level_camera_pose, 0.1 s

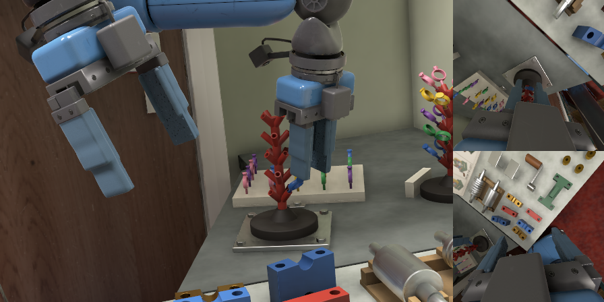R -84 137 581, 34 94 0, -51 18 -84, 94. L 85 241 856, -12 98 16, -79 0 -61, 28. Base. Camera 350, -3 24 97, 99 11 0
R479534395534594500449518416094 L521560464488598516421500439028 B500500500

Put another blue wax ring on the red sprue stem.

L525557470493599509429501429028
